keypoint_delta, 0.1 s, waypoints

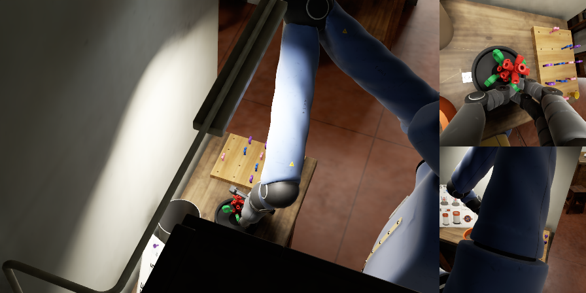R 113 1602 1067, -8 90 43, 52 -33 79, 0, tips 0 -4 175, 15 8 177, -15 4 177. Camera 1655, 1 78 63, 100 -2 0

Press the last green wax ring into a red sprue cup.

R499501501500500499500500499t500495499i500505500m500504500
